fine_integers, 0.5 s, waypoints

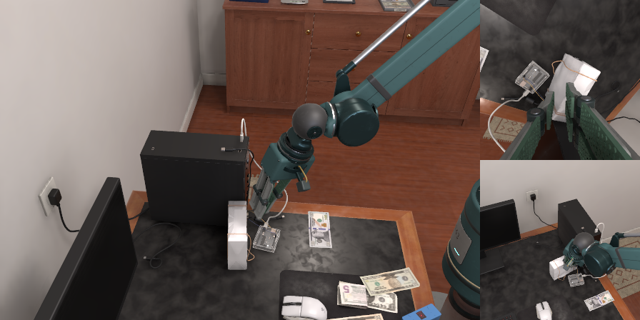R 772 169 189, 34 -1 -94, 81 52 28, 20. Camera 734 1076 1065, 9 -78 -62, -99 -11 0
77173,16919,18855,13878,24626,2221,2004

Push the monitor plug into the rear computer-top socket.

88595,21457,19380,1924,26495,467,2005
